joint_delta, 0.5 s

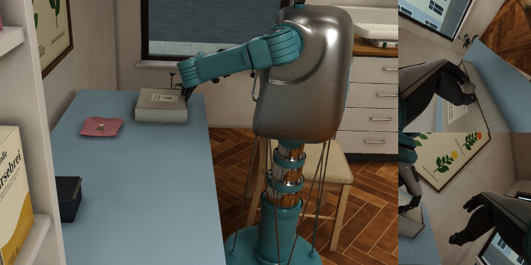R joints 34 78 -86 138 -60 -74 116, 406 -291 182, 79 0 -62, 62 -1 79, 78, tips 15 0 124, 21 93 125, 4 93 125. L joints 71 2 -93 80 33 -52 28, 499 -119 78, 30 11 -95, -49 87 -5, 39, tips 16 -20 125, 21 -74 126, 4 -74 125. Torso joints 355. Base. Camera -155 1398 710, 32 -84 -44, -92 -38 5

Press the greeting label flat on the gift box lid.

R500500500500500500500499t500500500i500500500m500500500 L487494499532474471529501t502501500i500501500m500500500 B500500500
